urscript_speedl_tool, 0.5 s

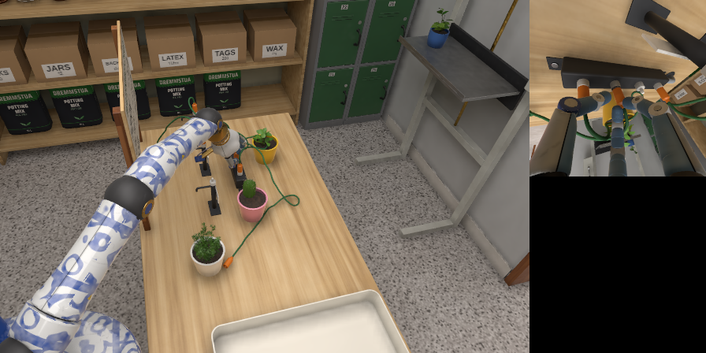R -54 865 948, 25 85 46, -9 -45 89, 16, tips 0 -19 146, 7 13 146, -12 7 146. Base. Camera 953, 3 71 70, 100 -5 0

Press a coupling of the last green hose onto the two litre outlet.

speedl(in_tool([-0.004, 0.007, -0.011, 0.00, 0.00, 0.00]), a=5)
rq_move(255)
set_thumb([0.000, 0.000, 0.000])
set_index([0.000, 0.000, 0.000])
set_middle([0.000, -0.002, -0.001])
set_base([0.000, 0.000, 0.000])
